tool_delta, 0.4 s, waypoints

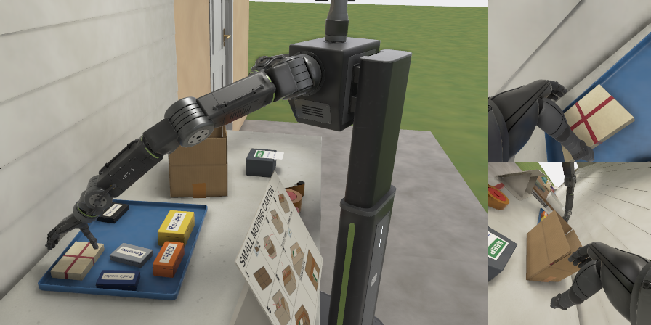R 3 500 1796, -32 93 -19, -47 -33 -82, 70, tips 13 -2 104, 17 80 105, 4 81 105, -10 82 102, -23 82 89. L -449 683 999, 0 100 0, 99 0 -12, 81, tips 13 18 99, 17 -97 99, 3 -97 101, -11 -98 98, -24 -95 81. Base. Camera 746, 1 40 92, 100 -1 0

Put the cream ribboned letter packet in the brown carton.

R500500500t500500500m500500500r499501500l500501500 L500503535500500499500t500500499i500500500m500500500r500500500l500500500 B500500500
